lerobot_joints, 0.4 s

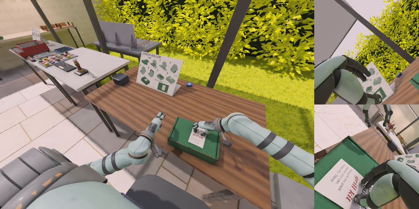R joints 57 42 -62 96 97 -56 -10, 454 -31 94, 2 8 -100, 18 98 8, 22, tips 12 22 104, 18 57 105, 4 57 105. L joints -5 32 -36 135 -36 -59 81, 401 168 161, 77 0 -64, -64 1 -77, 40, tips 13 -13 104, 18 -65 105, 3 -65 105. Torso joints 291. Base. Head 26 42. Camera 105 36 621, 62 32 -72, 43 -90 -3
{"right_j1.pos": 56.9, "right_j2.pos": 41.9, "right_j3.pos": -62.0, "right_j4.pos": 96.0, "right_j5.pos": 96.6, "right_j6.pos": -56.1, "right_j7.pos": -10.2, "right_grip.pos": 28, "right_thumb_x.pos": 12.5, "right_thumb_y.pos": 21.8, "right_thumb_z.pos": 104.5, "right_index_x.pos": 17.5, "right_index_y.pos": 56.6, "right_index_z.pos": 105.0, "right_middle_x.pos": 3.6, "right_middle_y.pos": 56.7, "right_middle_z.pos": 105.1, "left_j1.pos": -5.0, "left_j2.pos": 31.6, "left_j3.pos": -36.1, "left_j4.pos": 135.3, "left_j5.pos": -36.0, "left_j6.pos": -59.5, "left_j7.pos": 81.3, "left_grip.pos": 49, "left_thumb_x.pos": 12.5, "left_thumb_y.pos": -13.0, "left_thumb_z.pos": 104.3, "left_index_x.pos": 17.8, "left_index_y.pos": -65.4, "left_index_z.pos": 105.2, "left_middle_x.pos": 3.2, "left_middle_y.pos": -65.5, "left_middle_z.pos": 105.0, "t1.pos": 290.8, "forward.pos": 0.0, "left.pos": 0.0, "turn_left.pos": 0.0, "pan.pos": 25.7, "tilt.pos": 42.1}

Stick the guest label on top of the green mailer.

{"right_j1.pos": 57.5, "right_j2.pos": 43.4, "right_j3.pos": -61.6, "right_j4.pos": 99.1, "right_j5.pos": 96.5, "right_j6.pos": -56.4, "right_j7.pos": -7.7, "right_grip.pos": 31, "right_thumb_x.pos": 14.4, "right_thumb_y.pos": 18.9, "right_thumb_z.pos": 104.9, "right_index_x.pos": 17.5, "right_index_y.pos": 56.8, "right_index_z.pos": 105.0, "right_middle_x.pos": 3.6, "right_middle_y.pos": 56.7, "right_middle_z.pos": 105.1, "left_j1.pos": -5.1, "left_j2.pos": 31.6, "left_j3.pos": -36.2, "left_j4.pos": 135.5, "left_j5.pos": -36.0, "left_j6.pos": -59.6, "left_j7.pos": 81.3, "left_grip.pos": 49, "left_thumb_x.pos": 12.6, "left_thumb_y.pos": -12.9, "left_thumb_z.pos": 104.3, "left_index_x.pos": 17.7, "left_index_y.pos": -65.4, "left_index_z.pos": 105.2, "left_middle_x.pos": 3.1, "left_middle_y.pos": -65.6, "left_middle_z.pos": 104.9, "t1.pos": 290.5, "forward.pos": 0.0, "left.pos": -0.3, "turn_left.pos": 0.0, "pan.pos": 25.7, "tilt.pos": 42.1}
